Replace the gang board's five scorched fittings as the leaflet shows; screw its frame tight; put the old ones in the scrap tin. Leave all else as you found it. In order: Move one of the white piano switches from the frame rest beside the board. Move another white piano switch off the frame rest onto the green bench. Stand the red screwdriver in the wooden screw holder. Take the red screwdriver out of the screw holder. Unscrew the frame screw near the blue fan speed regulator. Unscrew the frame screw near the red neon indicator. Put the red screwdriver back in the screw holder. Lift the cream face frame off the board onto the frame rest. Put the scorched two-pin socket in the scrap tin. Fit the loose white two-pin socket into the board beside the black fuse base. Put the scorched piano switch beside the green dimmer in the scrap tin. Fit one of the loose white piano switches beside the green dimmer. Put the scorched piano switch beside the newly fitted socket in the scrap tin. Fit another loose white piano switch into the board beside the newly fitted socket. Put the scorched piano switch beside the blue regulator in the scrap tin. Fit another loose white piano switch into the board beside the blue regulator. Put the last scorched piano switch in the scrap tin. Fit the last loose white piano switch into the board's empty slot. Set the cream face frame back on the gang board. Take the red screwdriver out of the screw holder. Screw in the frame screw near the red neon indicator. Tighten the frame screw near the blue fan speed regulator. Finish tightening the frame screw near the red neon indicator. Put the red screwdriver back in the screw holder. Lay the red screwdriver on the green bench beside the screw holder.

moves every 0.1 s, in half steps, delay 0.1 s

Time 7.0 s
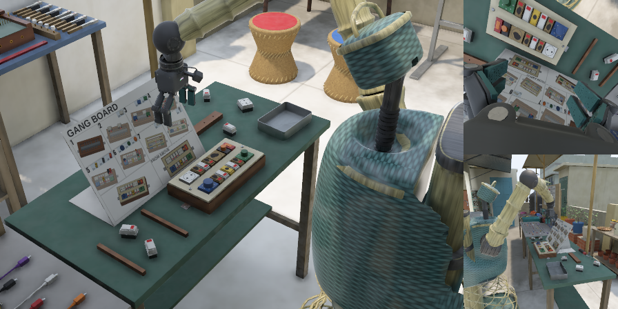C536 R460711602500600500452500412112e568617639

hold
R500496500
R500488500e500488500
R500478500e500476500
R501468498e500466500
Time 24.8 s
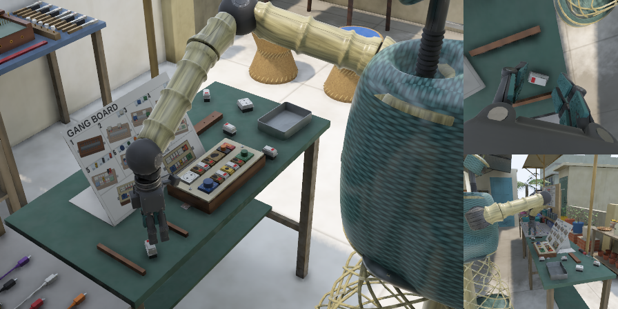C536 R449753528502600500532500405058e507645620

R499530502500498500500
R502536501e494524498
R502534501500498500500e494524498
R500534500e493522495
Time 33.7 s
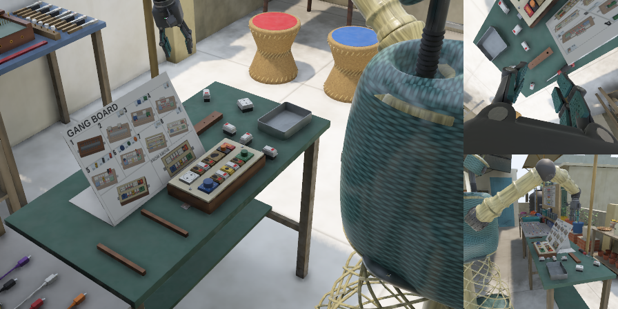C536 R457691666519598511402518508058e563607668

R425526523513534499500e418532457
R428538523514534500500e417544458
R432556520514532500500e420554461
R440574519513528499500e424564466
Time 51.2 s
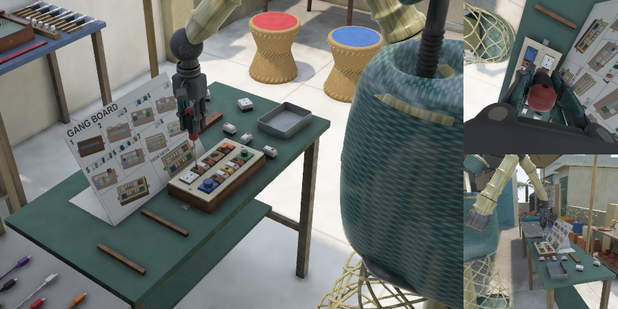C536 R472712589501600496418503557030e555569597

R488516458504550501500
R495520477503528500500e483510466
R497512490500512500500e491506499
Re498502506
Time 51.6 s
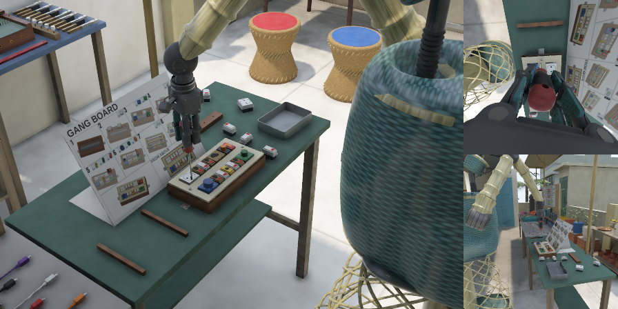C536 R469715579501600500447500585030e551569578

hold
hold
hold
R497512500e493506507
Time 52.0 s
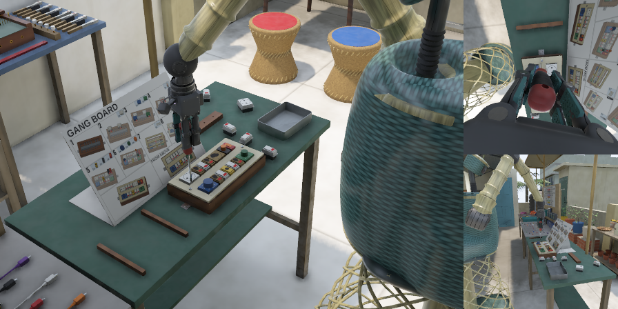C536 R469716578500600500448501585030e551570579

R496522499e484512516
R496528499e482514519
R498526499e483514517
R501524498e486512510
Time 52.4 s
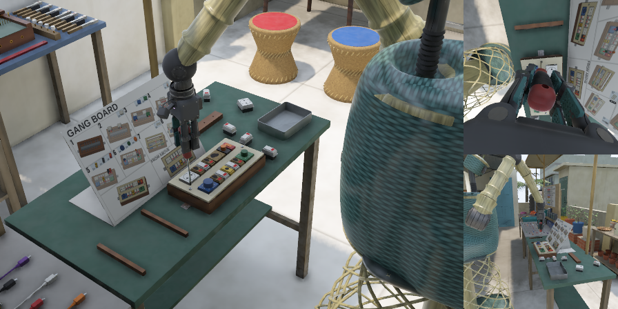C536 R468720578501600500448501585030e548572581

R501518498e489508502
R501512498e492506501
R500512500500500500500e493506503
R500512500e495506504
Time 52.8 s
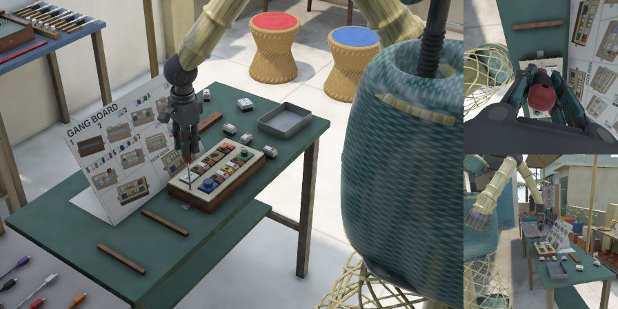C536 R468722578500600500448500585030e546573582

hold
R501510498
R501502498
R498490499
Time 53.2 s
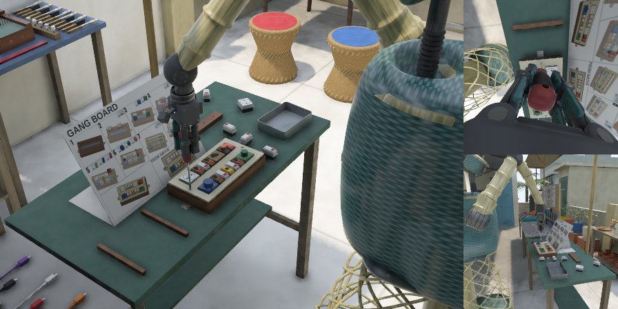C536 R468722578500600500448500585030e546573583

R498478499
R500468500
R503468500
R500474500
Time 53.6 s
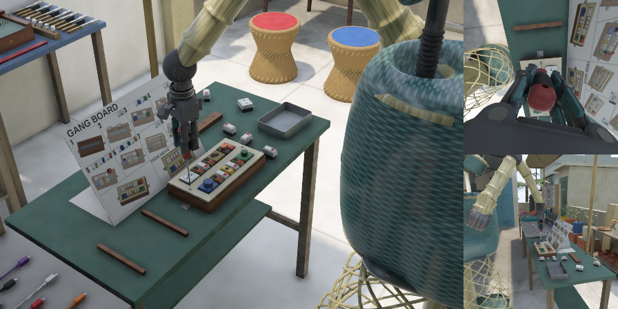C536 R468718578500600500448500585030e549571582

R498484499
R500494500
hold
hold
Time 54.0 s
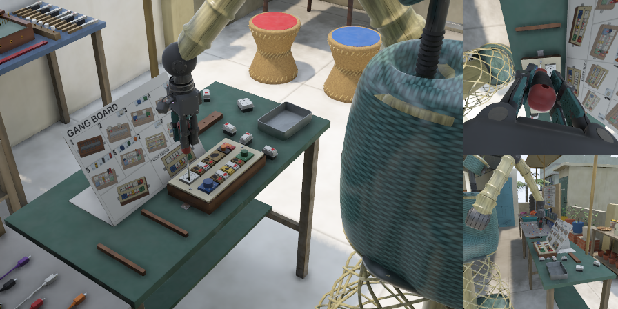C536 R468715578500600500448500585030e551570582

R500514500
R500528500e480514503
R500534500e479516505
R500528500e482514502
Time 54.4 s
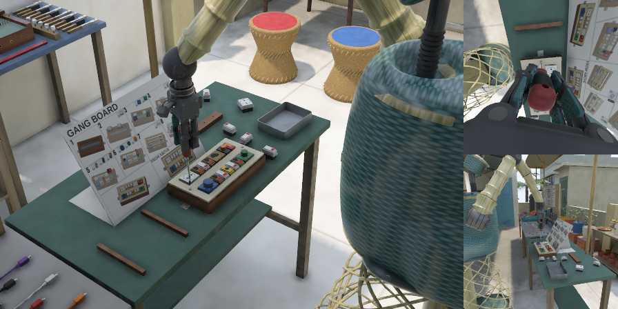C536 R468719578500600500448500585030e549571583

R503524500e484512498
R501518498e488508499
hold
hold
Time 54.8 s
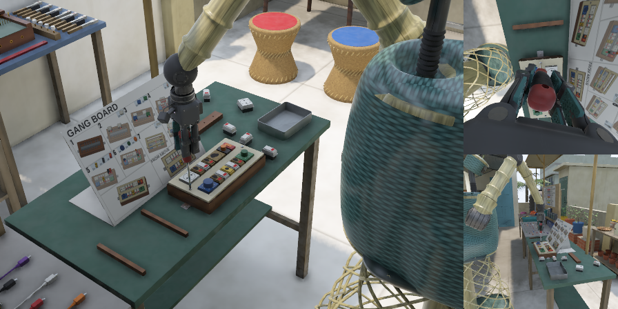C536 R468722578500600500448500585030e546573583

hold
R500502500
R500494500
R497494500
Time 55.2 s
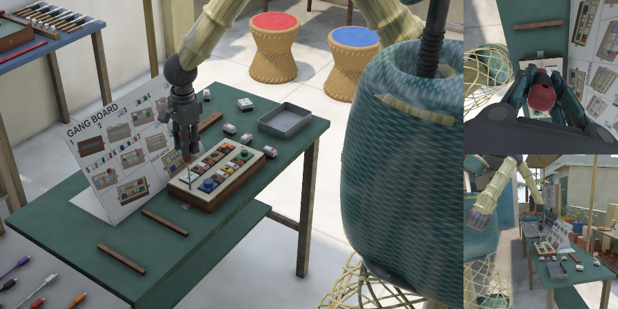C536 R468722578500600500448500585030e546573583

R497498500
R497508500
R499512502
R499510502
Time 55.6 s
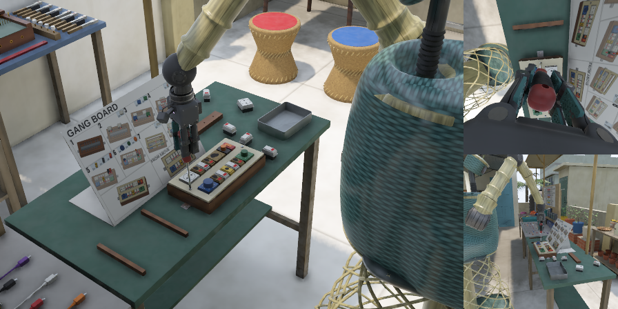C536 R467722578500600499448501585030e546573583

R500512500502500501500
hold
hold
R503508500502454501500e497506535
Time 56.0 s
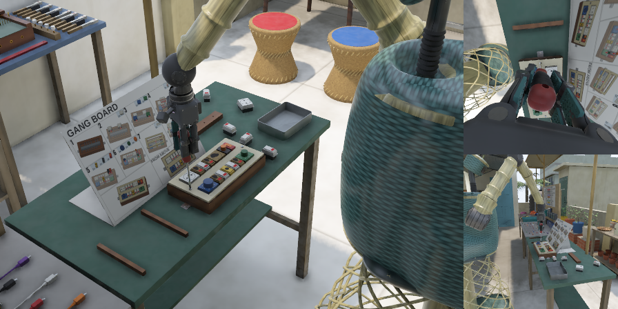C536 R467722578500600499448501586030e545574583

R504506498502406501500e500508573
R504506501498388499500
R502504504497388498500
R503504502498388499500e497526601
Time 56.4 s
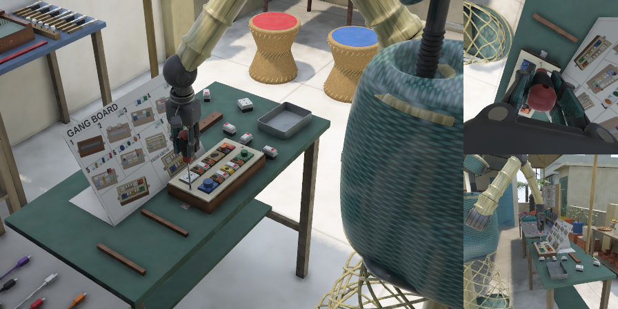C536 R468723578500600501407500537030e546575595

R503504502498388499500
R503502502498388499500e498538604
R500502503497388498500
R500502503497388498500
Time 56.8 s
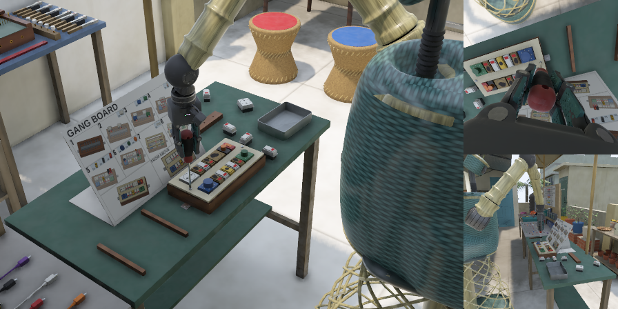C536 R468723578499600501410499455030e546580614

R500502503500388497500e494552591
R500502503501388498500
R501502506501388498500e497558581
R501502506501388498500
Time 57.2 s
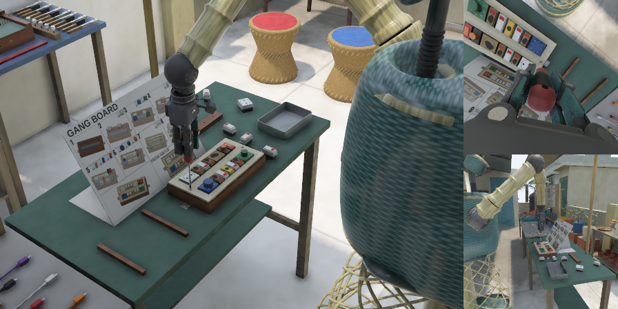C536 R468723578499600500473500404030e545590633

R498500506501388498500e494558564
R498500503501388498500
R498500503503388500500e494552547
R498500503502388501500
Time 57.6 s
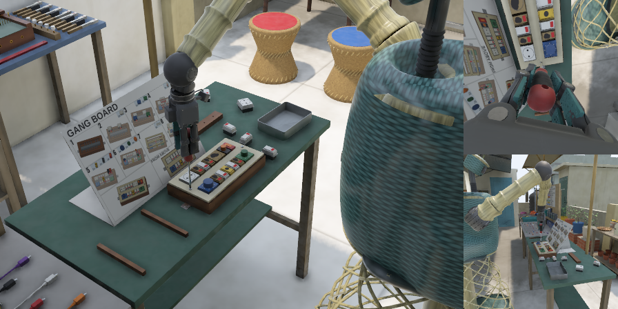C536 R468723579500600499554499416030e545603648

R496500502502388501500e495548538
R497500500502390501500
R497500500502392504500e495544528
R498500499500394503500
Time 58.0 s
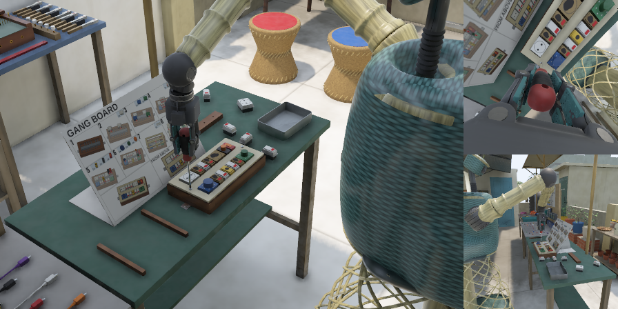C536 R468723579501600499599499483030e544613656

R498500499500394503500e497540525
R500500500500394503500
R500500500499394502500e500538524
R500498500500394500500e498540523
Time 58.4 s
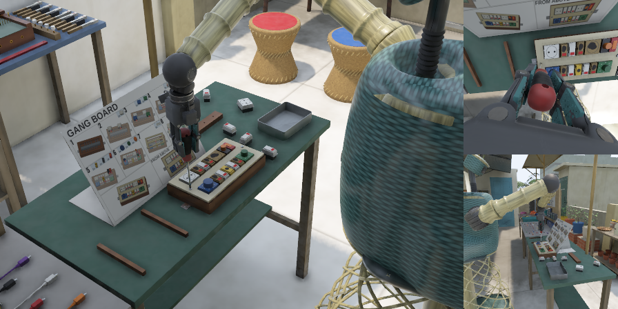C536 R468723579500600500581500559030e543622662

R500500500500394500500
R502500501500394500500e498534516
R503500500502396501500
R502502501502396501500e496532512
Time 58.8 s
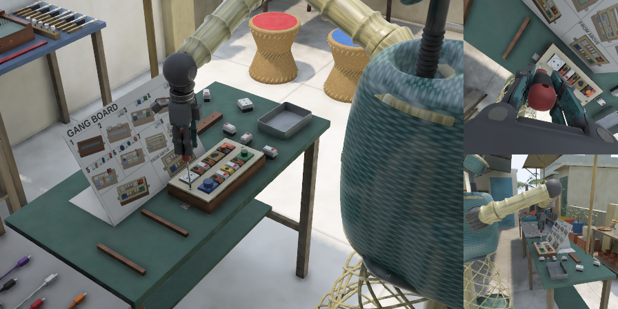C536 R468723578500600499514501599030e543630666

R502502501503394500500
R500502503503414500500e495524507
R500502503503456500500
hold
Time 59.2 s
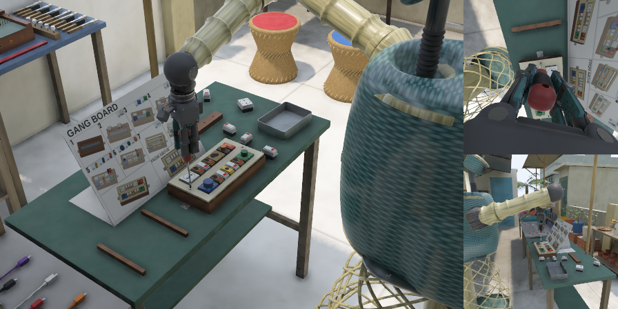C536 R468723578500600498449502586030e543636669

hold
R500496497
R500490497504508501500
R500490497503544500500
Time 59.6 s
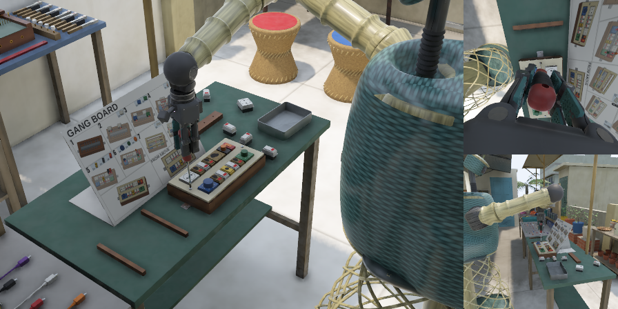C536 R468722578500600499448501586030e542637669

R498494499500584500500e502474490
R497496500500600500500
R498500503500604500500e502474490
R498498503500604500500
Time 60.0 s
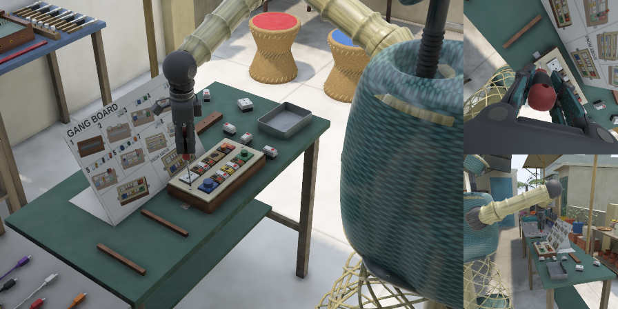C536 R468721578500600500506500600030e543631667

R500500503500604500500e505470489
R502498504500604500500
R502500504500604500500e506464485
R502498501500604500500
